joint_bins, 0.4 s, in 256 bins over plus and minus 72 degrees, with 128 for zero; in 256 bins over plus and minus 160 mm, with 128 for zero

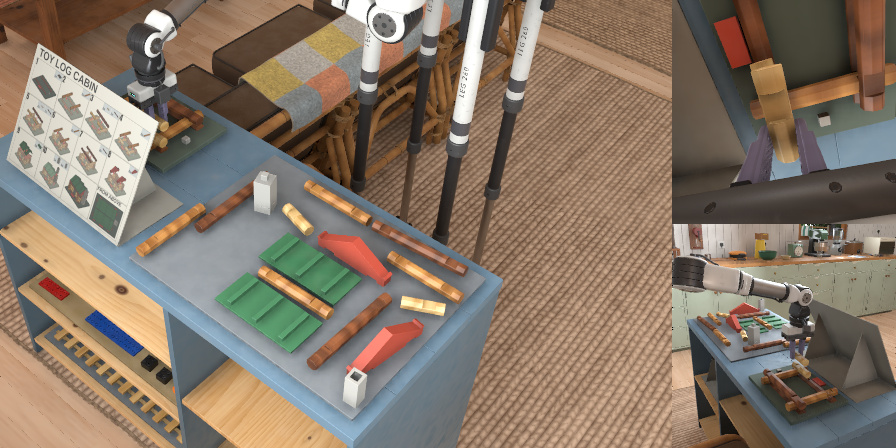R joints 77 102 -107 87 -75 75 95, 700 -331 93, -1 3 -100, -100 -1 1, 25. Torso joints 651. Base. Camera 1653 1036 1360, -55 -46 -70, -67 74 5

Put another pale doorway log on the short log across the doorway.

122 121 127 92 130 134 96 0 128 128 128 128
